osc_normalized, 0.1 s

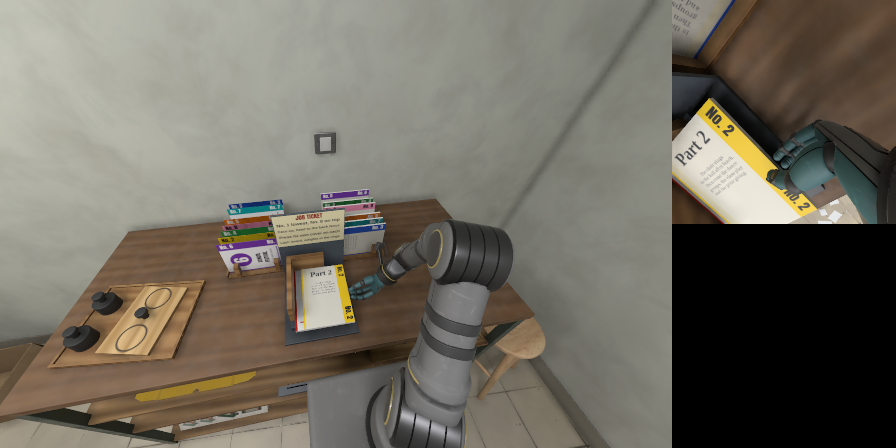R 394 26 55, 1 95 -30, 0 -30 -95, 13, tips 13 26 104, 18 52 105, 3 52 105. Base. Camera 22 144 695, 73 -13 -67, -17 -99 0

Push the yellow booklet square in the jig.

[0.004, 0.038, 0.000, 0.000, 0.000, 0.000, 0.67, 0.000, 0.000, 0.000, 0.000, 0.000, 0.000, 0.000, 0.000, 0.000, 0.000, 0.000, 0.000]
